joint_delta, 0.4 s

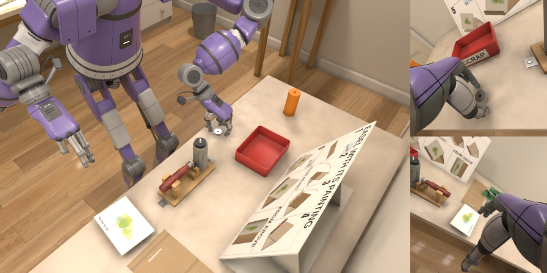R joints 0 44 48 144 62 -96 14, 317 -365 208, 0 0 -100, 100 0 0, 96, tips 15 -12 123, 24 104 125, 6 106 125, -10 40 67. L joints 100 24 -119 117 32 -91 132, 411 66 15, 0 0 -100, -92 -40 0, 26, tips 15 -18 124, 15 -76 125, 6 -43 74, -10 -40 66. Torso joints 453. Base. Camera 887 -520 803, -46 50 -74, 72 69 2

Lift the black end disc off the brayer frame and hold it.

R552555375500486539532472t500518501i500479501m500481500r500500499 L549527531561548469484501t500500500i500500500m500500500r500500500
